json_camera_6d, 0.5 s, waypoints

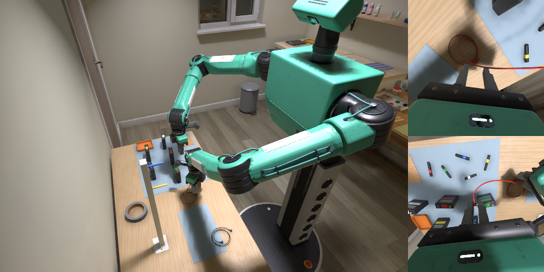R -119 79 1205, 1 80 60, 43 54 -72, 12. L -36 258 1154, 2 80 60, 49 -53 69, 34. Camera 1734, -1 -80 -60
{"right": {"position": [-0.119, 0.079, 1.205], "rotation": [0.903, -0.269, 0.336, 0.430, 0.538, -0.725], "gripper": 0.012}, "left": {"position": [-0.036, 0.258, 1.154], "rotation": [-0.870, -0.281, 0.406, 0.494, -0.527, 0.692], "gripper": 0.034}}

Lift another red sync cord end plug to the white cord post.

{"right": {"position": [-0.120, 0.079, 1.206], "rotation": [0.903, -0.269, 0.336, 0.430, 0.538, -0.725], "gripper": 0.000}, "left": {"position": [-0.037, 0.271, 1.166], "rotation": [-0.869, -0.284, 0.404, 0.494, -0.528, 0.691], "gripper": 0.034}}
